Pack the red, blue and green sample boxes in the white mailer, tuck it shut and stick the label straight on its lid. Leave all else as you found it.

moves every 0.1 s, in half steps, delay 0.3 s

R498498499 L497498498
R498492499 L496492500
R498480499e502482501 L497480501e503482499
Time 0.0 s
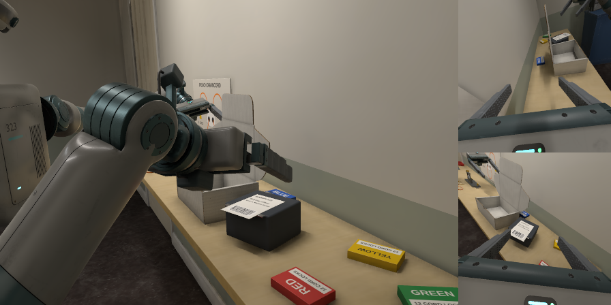C512 R505539387545544578589487456128e424570304 L485545548557545432419516443128e366539610

R498460499e502464501 L497460501e503464499
R498442499e503446502 L497442501e503446499
R497432498e504436500 L497432498e504438500
R498430499e504436500 L497430498e504438500
R498440499e502442501 L497440498e503442499
R498458499e496456502 L497456501e501456498
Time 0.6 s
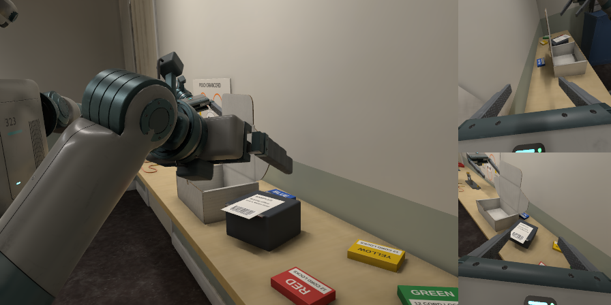C512 R505535387545544578589487456128e424566304 L485540548557545431419516443128e366534610

L497476501
hold
hold
hold
R498496499
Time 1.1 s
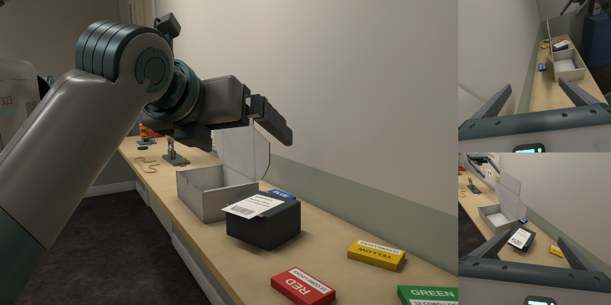C512 R505525387545544578589487456128e424556304 L485530548557545432419516443128e366524610

hold
hold
B498497504
B491488514
B483476529
B475465542
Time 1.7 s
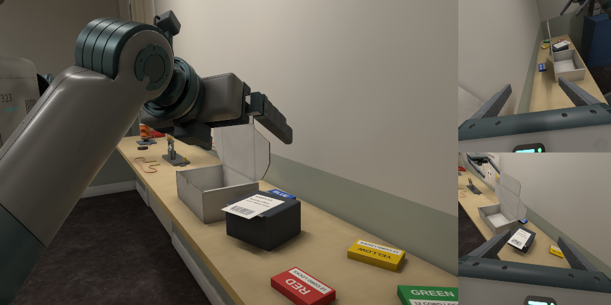C512 R505524387545544578589487456128e424555304 L485530549557545432419516443128e366524610

B469456552
B465450558
B464447562
B466448561
B469453556
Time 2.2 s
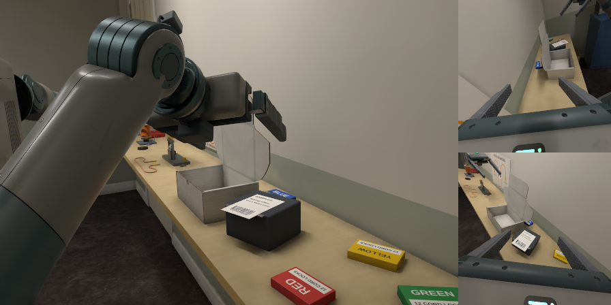C512 R502524391536544582593487466128e430555299 L464530549564545438426516435128e339523597

B473461548
B479471536
B487482522
hold
hold
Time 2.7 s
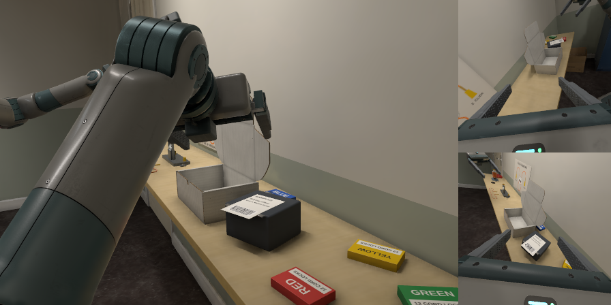C512 R496525395518544588598487486128e445555292 L427529542576545453441516421128e295524565

hold
hold
hold
hold
hold
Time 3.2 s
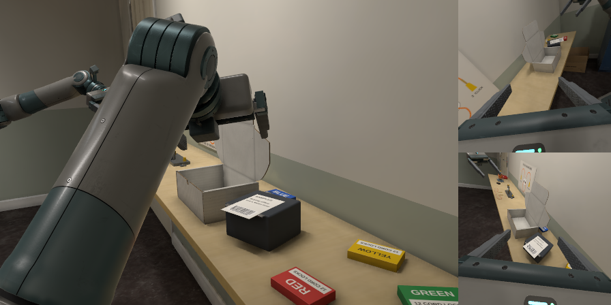C512 R495525397515544588599488490128e448555291 L420530542577545456444516419128e287524558

hold
hold
hold
R512508489491510506483
R526518481483518513500
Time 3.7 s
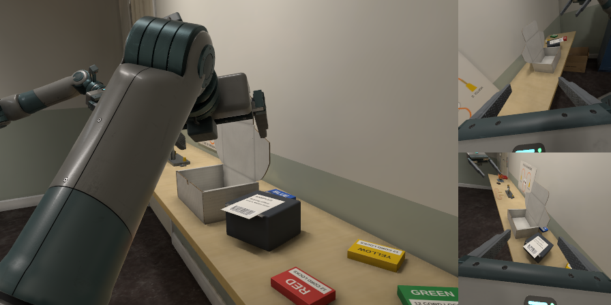C512 R495525397515544588599487490128e448555291 L420530541577545456444516419128e287524558

R538528474475528520500
R541532469473530521500
R542534467473534521500
R543534466473534521500
R542534463473536521500
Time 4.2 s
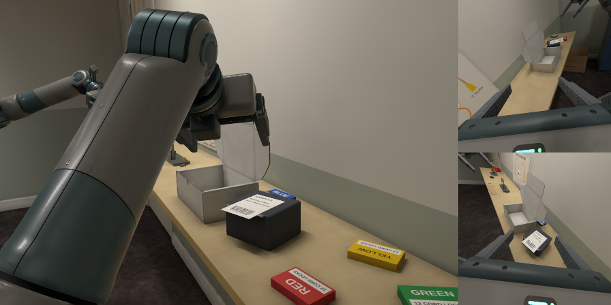C512 R499527395519553583598493482111e449552290 L420530541577545456444516419128e287524558

R542534460473536521500
R539536461473538521500
R539536461474538519500
R539538461475538520500
R537536460475538520500
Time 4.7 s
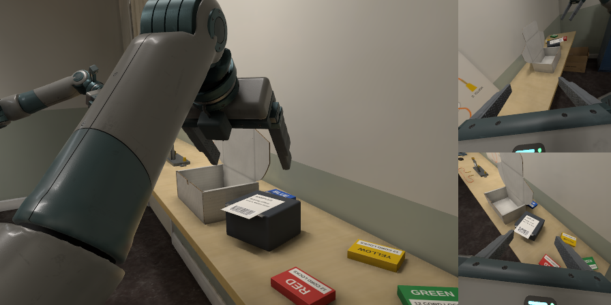C512 R507534388528569567592501461111e453544290 L420530541577545456444516419128e287524558

R537536457477538518500
R537536457475538517500
R534536458475538517500e523476524
R534536458475538517500e523464519
R531536458475540517500e522456514
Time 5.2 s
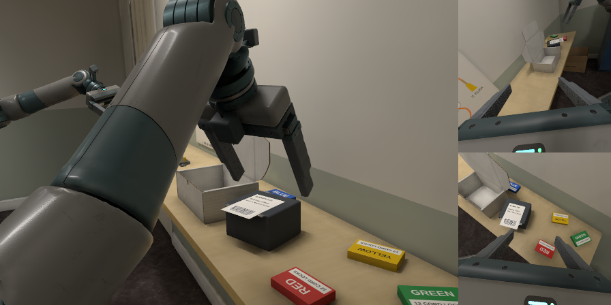C512 R514542381531583547579504439111e457539293 L420530541577545456444516419128e287524558

R530534457476538516500e520456510
R520524468484528511500e515466510
hold
R504504490496508502500
hold
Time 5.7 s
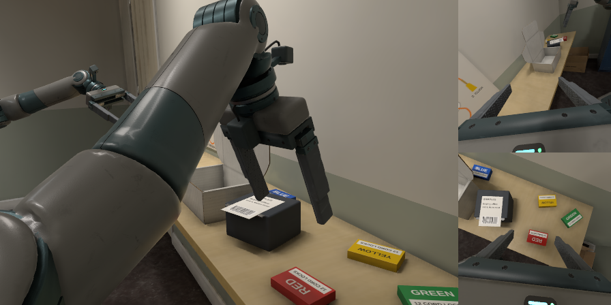C512 R521549374530592525561501421111e461533296 L420530541577545456444516419128e287524558

hold
hold
R497536493 L507502493516500494460
R498576489 L517504487529498488460
R500618488500502500500 L526506481542498482460
R504638493500504500500 L527506479546500480460
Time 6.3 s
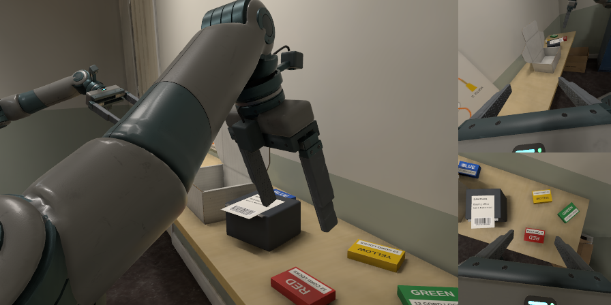C512 R522550372530593520556500417111e462530297 L420530541577545456444516419128e287524558

R510638499 L527506479550502477460
R510626504500504500500 L527506484548502476500
R508588505 L525506483549504474500
R503550502500502500465 L522504483548506473500
L521504482548508473500
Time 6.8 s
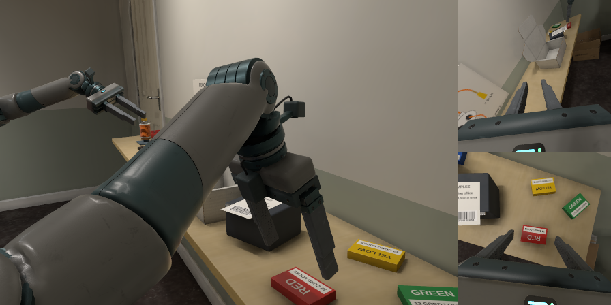C512 R523570371530593520555500417111e457538293 L424531539582546467447540425036e287522558

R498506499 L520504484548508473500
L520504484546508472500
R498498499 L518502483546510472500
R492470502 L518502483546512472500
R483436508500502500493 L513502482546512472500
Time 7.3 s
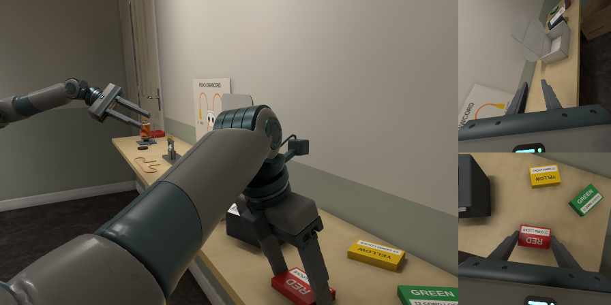C512 R524581371530593519554500416082e455543293 L429533536589541478454570445036e287524558

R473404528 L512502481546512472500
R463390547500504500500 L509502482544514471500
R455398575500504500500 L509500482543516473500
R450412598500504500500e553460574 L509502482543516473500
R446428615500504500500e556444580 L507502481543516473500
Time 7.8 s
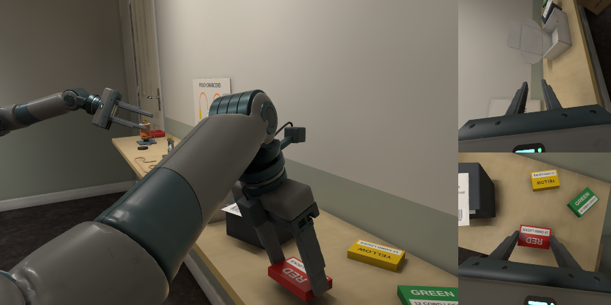C512 R522574373530593519554500416083e457540294 L433534533594530482466590473036e287531556

R444440626500506500500e556432583 L507502478543516473500
R443452632e554430594 L505500477543518473500
R443464634500506500500e550434600 L503502476543518473500
R446472629e543438603 L502500478542518475500
R450480624500504500500e537440599 L503502481541516476500
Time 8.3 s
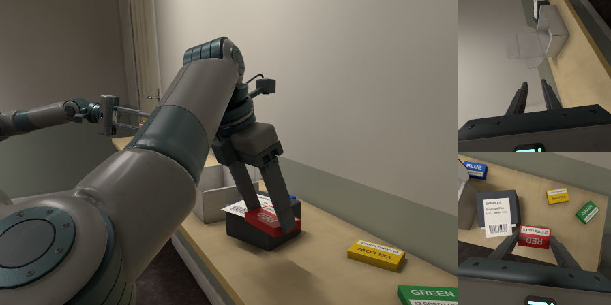C512 R513558391531593518551500414082e466532307 L435534529596518479482598503036e287534555

R450484624502504501500e531452607 L503500481541516476500
R449488629502504501500e527452614 L502498478541516476500
R449490636502504501500e522456625 L502498475542520475500
R447492639501506498500e516466636 L502496475543520473500
R447494639e508476640 L502498475545522474500
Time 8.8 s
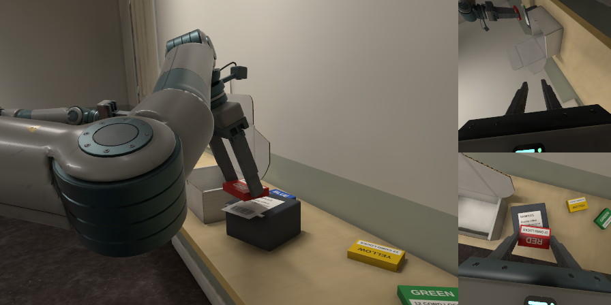C512 R503553416531594516548499412082e475520325 L436535526596509472500595531036e288531556

R446498641501506498500e501472640 L502498475545522474500
R447498639e494464641 L503498476545522474500
R446502641502504501500e487464641 L504500474544522476500
R450510632503504499500e480482632 L503500476546520477500
R455520620503504499500 L505500477546520477500
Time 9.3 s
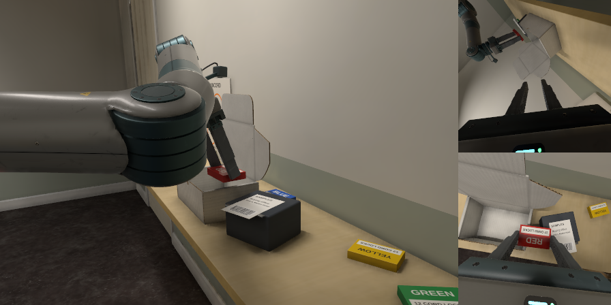C512 R494552442532594515545499411082e478513351 L437535522592503461520581555036e293556549

R465520589503504499500 L504502479546522480500
R478514553 L505504477546522480500
L507504478546522480500
L507506478545522481500
L507508481545522481500
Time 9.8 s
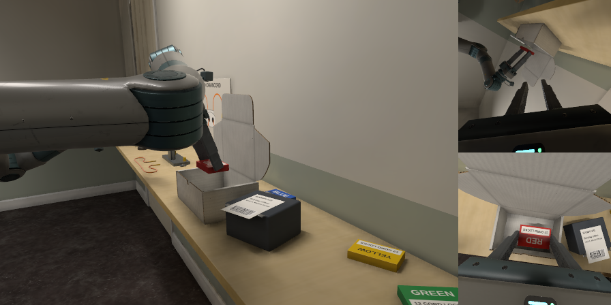C512 R485554467532594515542499409082e475510375 L438536518586503449540558571036e302567544

L506510483547524482500
L507512485547524482500
L507512485547524485500
L509512486547522485500
L509512486547522485500
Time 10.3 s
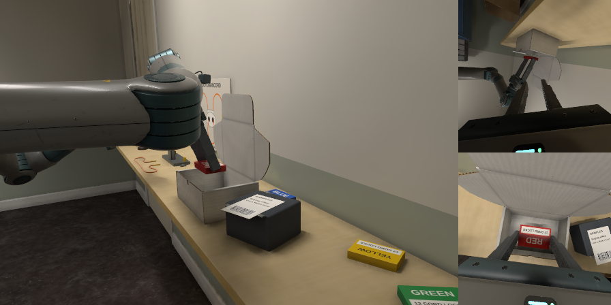C512 R484556470532593515542500409082e474510378 L440537514579509439557529577036e312570544

L507512488547522485500
L507514488548522488500
L509514489548522488500
L508514491548524488500
L508512491548524488500
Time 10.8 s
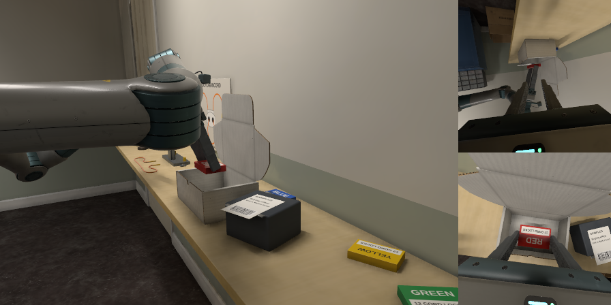C512 R484556470532593515542500409082e474510378 L441540512570521432570499572036e321567547

L508512491550524489500
L508512491549524491500
L508512491549524491500
L508510491549524491500
L508510491547524489500
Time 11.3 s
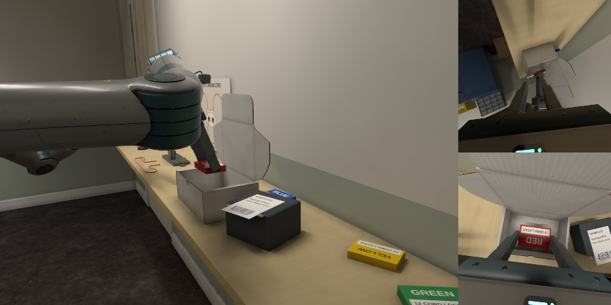C512 R484556470532593515542500409082e474510378 L443543511562537431579472555036e329562549

L506510490547524489500
L505510492549524491500
L505510492549524491500
L505508492549524491500
L507508493548524492500
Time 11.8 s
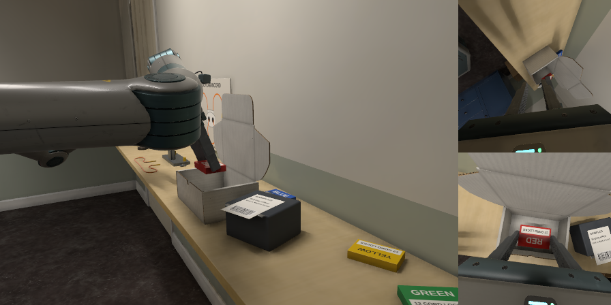C512 R484556470532593515542500409082e474510378 L445546509554554436583453530036e338556552

L507506493548526492500e534456510
L506506494548526492500e532454509
L508506495549526491500
L507504497549524491500
L509504496549524491500
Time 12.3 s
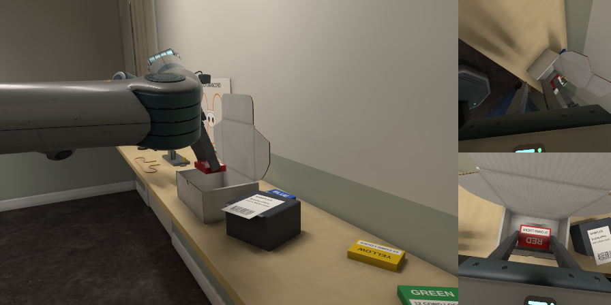C512 R484556470532593515542500409082e474510378 L446548508548570447582443500036e345550553

L509504496548524492500
L509502496548524492500
L511502498548524492500
L510500499549524491500
L512498500550524492500
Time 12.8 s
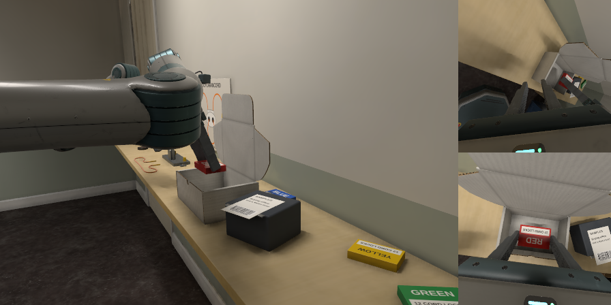C512 R484556470532593515542500409082e474510378 L448549508545581464576444469036e351542554

L512500500549522493500
L513498499549522493500
L513498499549522493500
L510496499539518494500
L506496499527512495500
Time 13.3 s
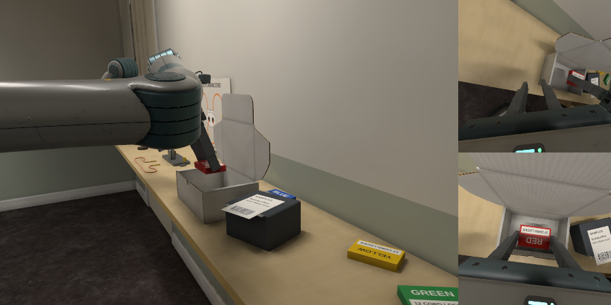C512 R484556470532593515542500409082e474510378 L450550508546587484566454440036e358538553

hold
hold
hold
hold
hold
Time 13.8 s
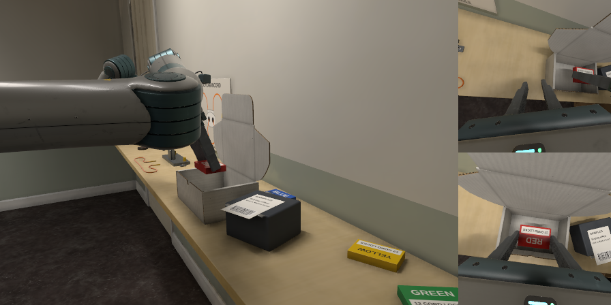C512 R484556470532593515542500409082e474510378 L452550508548588500558468425036e362534552

hold
R498496496 L500496496
L499496494
hold
R498496496
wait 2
L499496497503502499500
R499498497 L506496499514508500500
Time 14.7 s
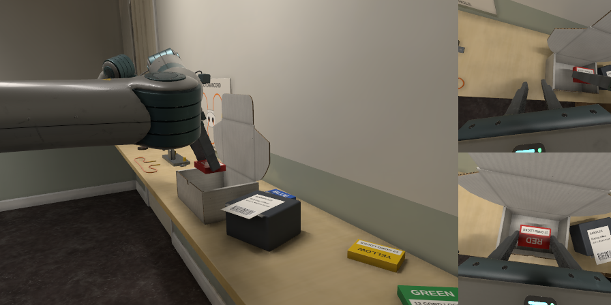C512 R484555470532593515542500409082e474510378 L452550508548588500557469424036e363534552

L510496499528514497500
L515498498541518495500e522470499
R500498496 L515498498546520494500e524458499
L514496497548522495500
L511496498547522497500
L508496498534516498500
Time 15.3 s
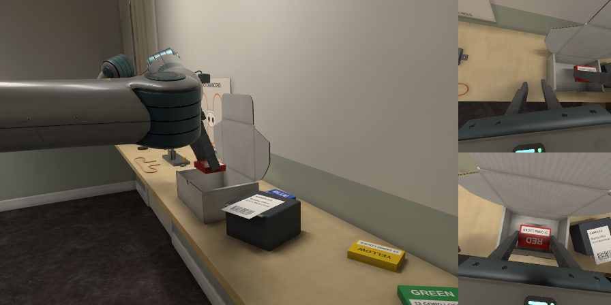C512 R484555470532593515542500409082e474510377 L453550508549587507553477418036e365533552

L504498498
hold
R498498499
hold
hold
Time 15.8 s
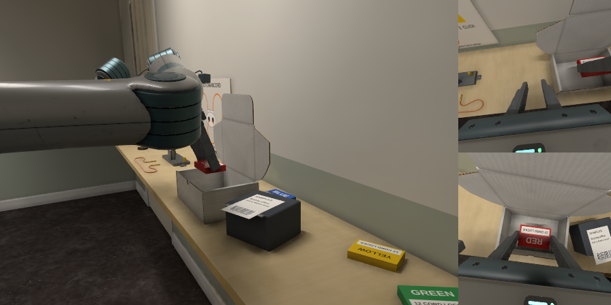C512 R484555470532593515542500409082e474510377 L456550508553582523542499409036e369527551

R504542500
R510584504
R513620506
R513626506499500497500
R511608505
R508580503
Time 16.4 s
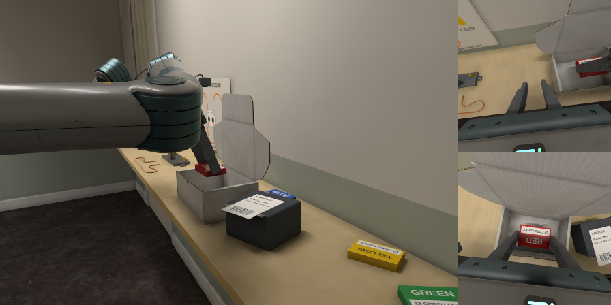C512 R484560470532593515542500409082e474512377 L456550508553581524541500409036e369527551

R504548500 L499496497501500498500
R500524500502500501523
hold
hold
hold
